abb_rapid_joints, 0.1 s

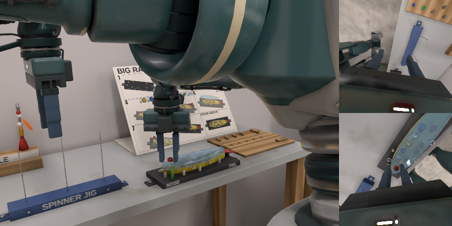R joints 63 9 -81 95 -117 96 123, 383 37 58, 0 -1 -100, -64 -77 0, 24. L joints 114 81 -110 132 -85 90 -40, 322 316 202, 0 0 -100, 100 0 0, 63. Torso joints 429. Base. Camera -233 405 341, 83 -51 -23, -53 -85 -3
T_ROB_R: MoveAbsJ [62.7,8.7,-81.4,94.7,-116.8,96.1,122.5], vmax, fine, tool0;
T_ROB_R: g_MoveTo 24.0;
T_ROB_L: MoveAbsJ [114.3,81.4,-110.0,131.6,-84.7,90.4,-40.5], vmax, fine, tool0;
T_ROB_L: g_MoveTo 63.3;
Set_torso [428.8];
Set_base [0.0,0.0,0.0];

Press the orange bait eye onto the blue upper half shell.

T_ROB_R: MoveAbsJ [62.6,8.7,-81.5,94.6,-116.7,96.1,122.5], vmax, fine, tool0;
T_ROB_R: g_MoveTo 28.4;
T_ROB_L: MoveAbsJ [114.3,81.3,-110.0,131.5,-84.6,90.4,-40.5], vmax, fine, tool0;
Set_base [-0.1,0.0,0.0];
